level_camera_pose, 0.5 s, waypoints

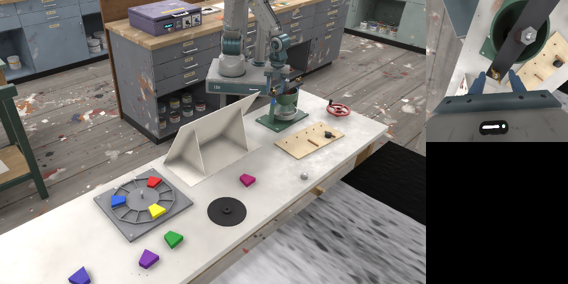R 288 757 1489, -1 100 -1, 97 1 -22, 52. Base. Camera 952, 0 58 82, 100 0 0
R572689622499600499597501478052 B500500500

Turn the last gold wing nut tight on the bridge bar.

R572689622499600499596501473000
